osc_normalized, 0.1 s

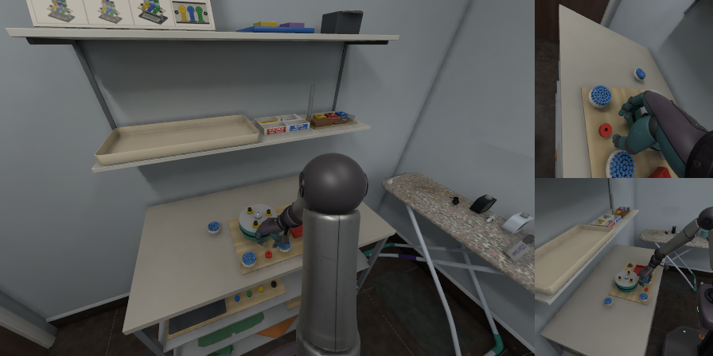R 486 -52 79, 1 -1 -100, 66 75 0, 36, tips 15 21 124, 23 73 126, 7 73 125, -10 40 66, -21 39 59. Base. Camera 25 122 741, 77 -29 -57, -35 -94 0

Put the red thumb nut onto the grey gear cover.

[-0.009, 0.000, -0.023, -0.001, 0.005, 0.031, 0.23, 0.000, 0.000, 0.000, 0.000, 0.000, 0.000, 0.000, 0.000, 0.000, 0.000, 0.000, 0.000, 0.000, 0.000, 0.000, 0.000, 0.000, 0.000]
